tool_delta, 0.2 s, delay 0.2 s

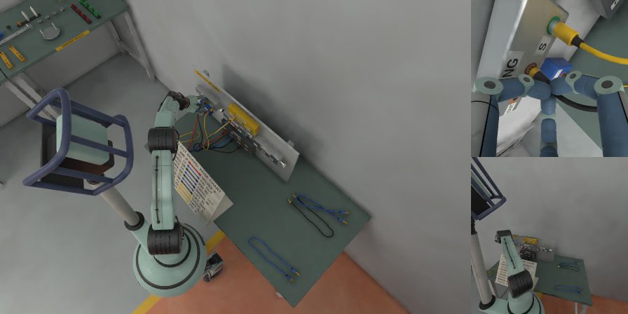R -212 1316 940, 46 77 44, -57 64 -52, 2, tips 0 -8 129, 9 3 133, -9 4 134. Base. Camera 2278, -2 90 43, 100 2 0

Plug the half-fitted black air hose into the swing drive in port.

R500484511508500500498t500503499i486494490m514494490 B500500500
